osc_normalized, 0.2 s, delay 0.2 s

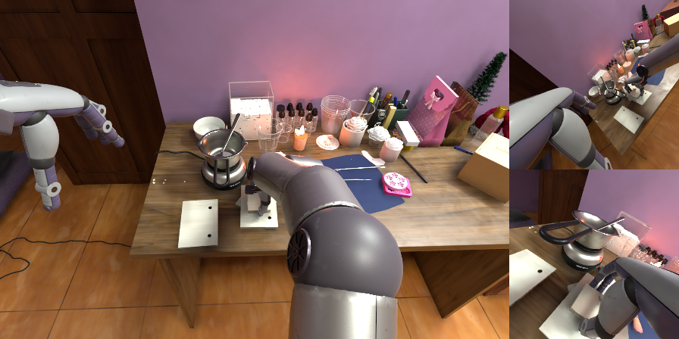R 687 -35 30, -6 17 -98, 91 41 2, 56, tips 16 14 137, 26 88 138, 6 86 138, -11 28 77. L 435 161 348, 0 0 -100, -100 0 0, 106, tips 17 12 136, 28 -115 137, 5 -116 138, -18 -116 134. Camera 215 -134 634, 68 16 -71, 25 -97 2

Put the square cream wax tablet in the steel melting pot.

[0.001, -0.010, 0.155, -0.006, -0.014, 0.014, 0.22, 0.000, 0.000, 0.000, 0.000, 0.000, 0.000, 0.000, 0.000, 0.000, 0.000, 0.000, 0.000, 0.143, 0.044, -0.071, -0.105, -0.002, 0.020, -1.00, 0.000, 0.000, 0.000, 0.000, 0.000, 0.000, 0.000, 0.000, 0.000, 0.000, 0.000, 0.000]
